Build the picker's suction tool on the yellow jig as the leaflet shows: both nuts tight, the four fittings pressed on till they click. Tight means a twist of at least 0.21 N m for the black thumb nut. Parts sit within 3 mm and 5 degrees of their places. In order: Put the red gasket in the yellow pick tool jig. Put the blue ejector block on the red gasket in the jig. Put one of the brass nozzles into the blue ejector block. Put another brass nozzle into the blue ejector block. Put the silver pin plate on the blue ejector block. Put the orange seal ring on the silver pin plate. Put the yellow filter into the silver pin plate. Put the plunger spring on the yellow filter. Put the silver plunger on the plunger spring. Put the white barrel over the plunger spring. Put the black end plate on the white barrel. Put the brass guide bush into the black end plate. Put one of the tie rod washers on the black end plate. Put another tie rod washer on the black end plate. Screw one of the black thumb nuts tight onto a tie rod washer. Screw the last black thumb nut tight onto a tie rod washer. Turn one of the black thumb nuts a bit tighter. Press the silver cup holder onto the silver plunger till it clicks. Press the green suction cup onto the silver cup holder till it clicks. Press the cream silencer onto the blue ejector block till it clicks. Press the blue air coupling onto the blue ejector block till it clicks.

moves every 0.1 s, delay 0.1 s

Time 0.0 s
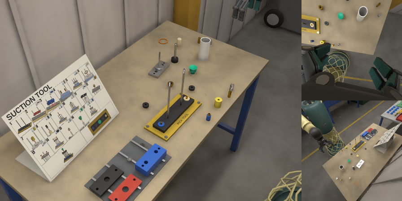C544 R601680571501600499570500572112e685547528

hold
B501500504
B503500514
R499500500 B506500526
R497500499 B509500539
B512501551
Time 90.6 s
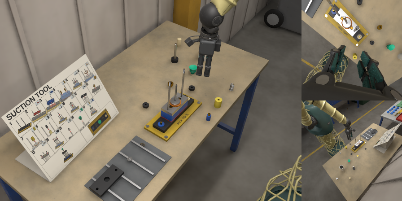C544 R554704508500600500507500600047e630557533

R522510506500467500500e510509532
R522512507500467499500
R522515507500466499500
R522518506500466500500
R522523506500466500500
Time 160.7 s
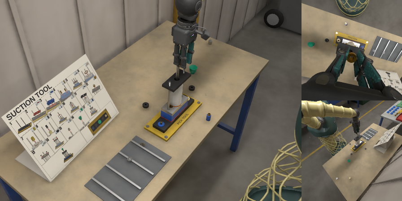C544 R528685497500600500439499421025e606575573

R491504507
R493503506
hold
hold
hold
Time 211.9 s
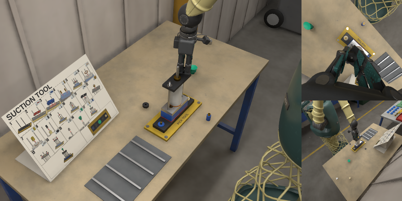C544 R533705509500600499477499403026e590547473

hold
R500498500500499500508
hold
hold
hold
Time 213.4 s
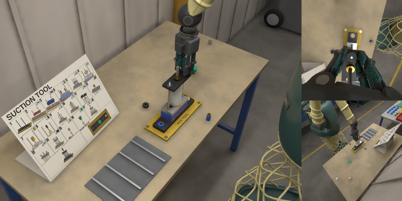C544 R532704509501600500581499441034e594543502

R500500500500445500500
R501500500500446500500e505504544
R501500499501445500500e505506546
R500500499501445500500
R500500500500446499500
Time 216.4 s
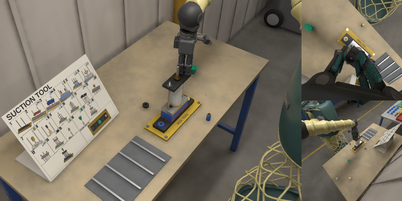C544 R532703510500600500478500402027e600593594

hold
R501500499500505500500
R501500499500525500500
R502500499500544500500e501487491
R502500499500552500500
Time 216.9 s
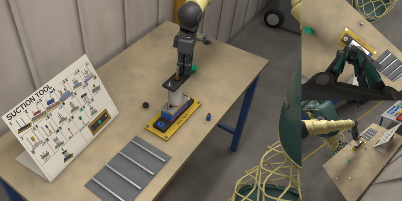C544 R532704510500600500455500411026e600590592

R501500499500553499500
R501500499500553499500e500481485
R501500499500553500500
R502500499500554500500e501477480
R502499499500556499500
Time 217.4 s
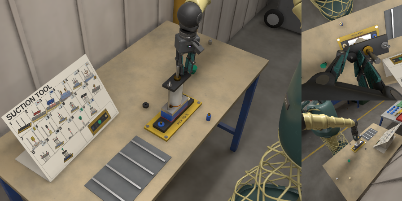C544 R532704510500600499401500488026e601579583

R502499499500556499500e500473474
R502499499500556500500e499474471
R502499499501556500500
R501499499500556499500e498471463
R501499499500556499500e499473462
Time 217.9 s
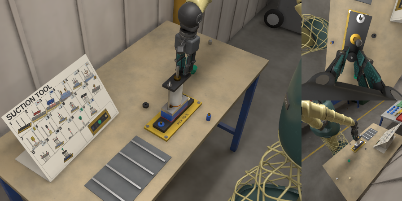C544 R532704510500600500441500580026e600564567

R501499499500556499500
R501499499500556499500e498473454
R501498499501556500500e497474452
R501498499501556500500
R501498499500556500500
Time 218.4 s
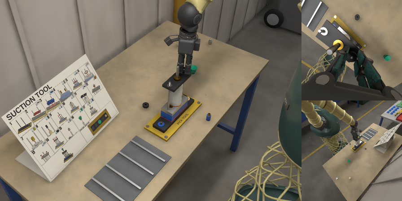C544 R532704510500600499540501591026e598551542

R501498499500555500500
R501498499500555499500e497487452
R501498500500556499500
R500498500500556500500e496491453
R500498500501555500500e496493454
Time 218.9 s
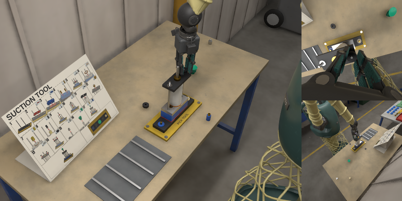C544 R532704509500600499599500511026e596544517

R500498500501555500500
R500498500501555500500
R500498500500555500500e495499455
R500498500500555500500e495501457
R500498500500554500500
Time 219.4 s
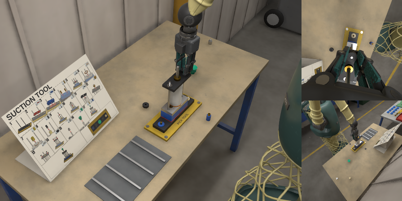C544 R532704509500600499558499419026e593543494

R500498500501554500500e495505452
R500498500501553500500
R500498500500536500500
R500498500500514500500
hold
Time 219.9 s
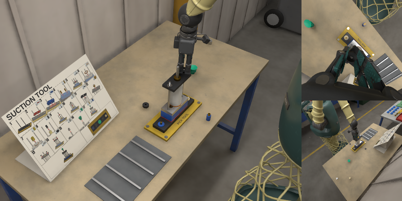C544 R533704509500600499478499402026e591546476

hold
R500498500501499500507
hold
hold
hold
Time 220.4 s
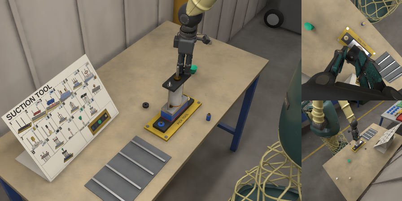C544 R532704509500600500478500402033e591546475

R500500499500491499500
R500500499500470499500
R501500500500453500500e506492541
R501500501500446500500
R500500501500445500500e507495545
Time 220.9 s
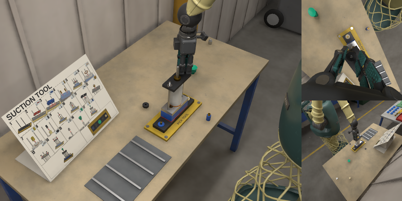C544 R533704509500600500528500404033e593544489

R500500499501445500500
R500500499501445500500e506499544
R500499499500445500500
R500500500500445500500
R500500500500446500500
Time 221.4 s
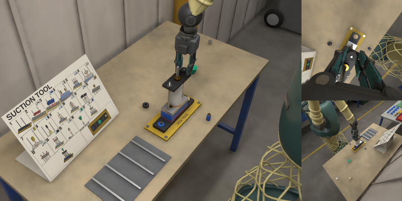C544 R532704509500600500597500477033e596543513

R500500499500445499500e504508547
R501500500500446499500
R501501501500446500500e504512549
R500500500500446500500
R500500499500446500500e504518549
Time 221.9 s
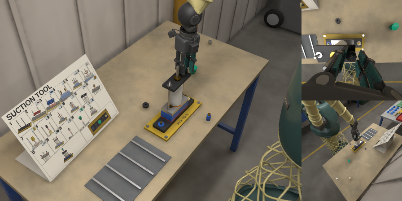C544 R533704510500600500568500573033e598549539

R500500499500446500500e504522549
R501500499500445500500e503525549
R500500500500445500500
R500500499500446500500e501528543
R500500499500446500500
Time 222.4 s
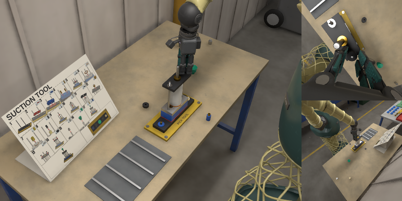C544 R532704510500600500471500596033e600563564

R501501499500445500500e501529537
R501500499500445500500
R500500499500445500500e500528530
R500500499500446500500
R500501500500446500500e499526524
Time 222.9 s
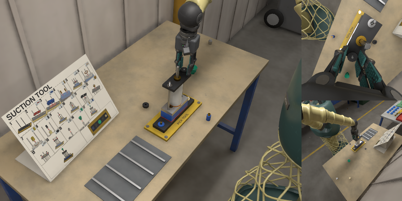C544 R533703509500600500403500523033e601578582

R500500500500446500500
R500500500500447500500e500523518
R501500499500448500500
R500500499500448500500e499520515
R500500499500448500500
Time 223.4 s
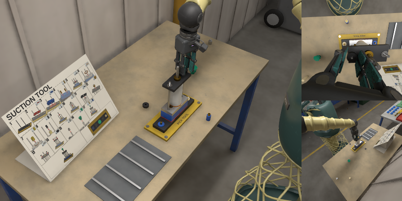C544 R533704510500600500429500430033e600590592

R500500499500451500500e499518512
R500500499500469500500
hold
hold
hold
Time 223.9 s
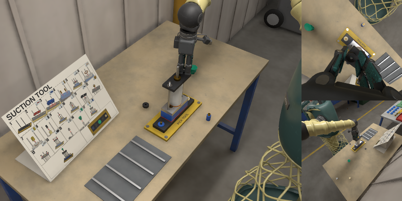C544 R532704509500600500478500402033e600594595

R500499500500500500491
hold
R500500499
hold
R501500498500512500500
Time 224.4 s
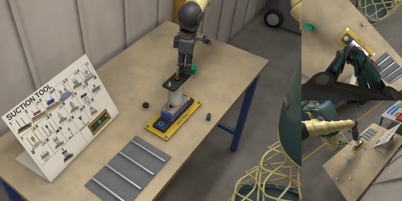C544 R532703510500600500478500402026e600594595

R501500499500533500500
R502500499499548500500e502487491
R502500499500553499500
R502500499500553499500e500481486
R501500499500553500500
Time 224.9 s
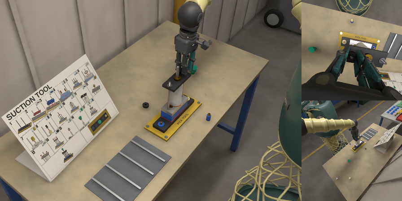C544 R532704510500600500419500441026e600586589

R502500499500553500500e500479483
R502499499500554499500
R502499499500555499500e500475477
R502499499501555500500
R502499499500556500500e500473471
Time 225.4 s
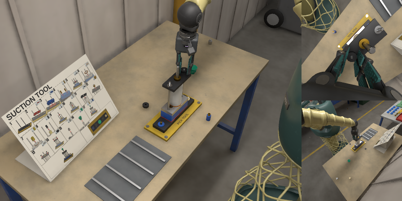C544 R532704510500600499407500537026e600573577

R501499499500556499500
R501499499500555499500e499473465
R501499499500555499500
R501499499500555500500e499472458
R501498499501556500500
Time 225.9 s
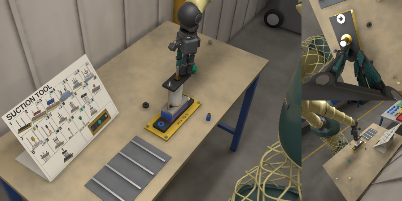C544 R532704510500600499486501599026e600559558

R501498499501555499500e497475452
R501498499500555499500
R501498499500556500500
R501498499501555500500e496482450
R501498499501555500500
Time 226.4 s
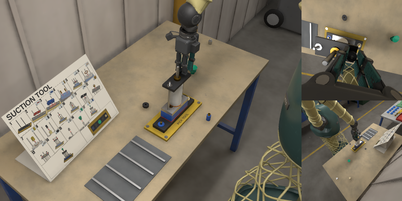C544 R532704510500600499578500562026e598547532

R501498500500555500500
R500498500500555500500
R500498500500555500500e496493454
R500498500501555500500
R500498500501555500500e497497455
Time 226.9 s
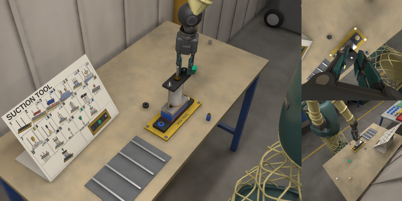C544 R532704509500600499593500463026e595543507

R500498499500555500500
R500498500500554500500
R500498500500554500500
R500498500501554500500e495505453
R500498500501548500500
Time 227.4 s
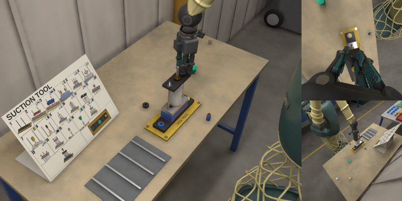C544 R532704509500600499515499401026e592544485

R500498500500527500500
hold
R500498500
hold
R500498500501499500507
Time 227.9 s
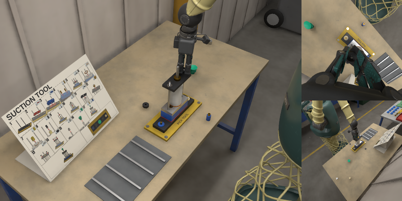C544 R532704509500600499481499402026e591546479

hold
R500498500500500500500
hold
hold
hold
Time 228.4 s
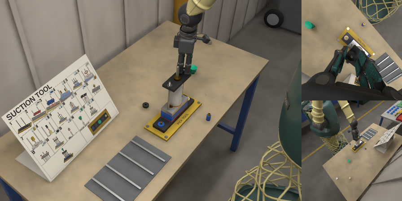C544 R532704510500600500481500402033e591546478

hold
R501488499
R500475499500498500500
R496461500500492500500
R491456500500484500511e530486502
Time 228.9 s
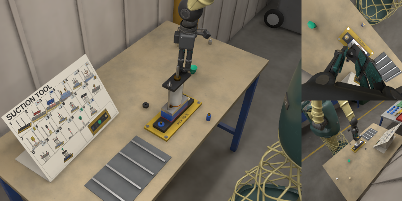C544 R532694509500600500486500401033e599542475

R485466501500475499500e519489516
R481482502500469499500e505495526
R479495503500467499500e495499532
R480502502500467499500e490501534
R481505501500468500500e487503534
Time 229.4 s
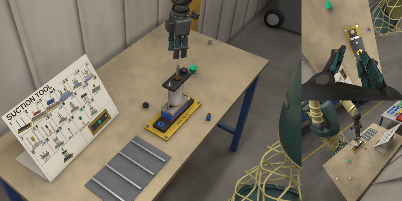C544 R522685511501600500540499409044e602540488

R480508501500467500500e485506534
R480511502500468500500e484508533
R481513501500467500500e482510533
R481512501500468500500e483510532
R481513501500467500500
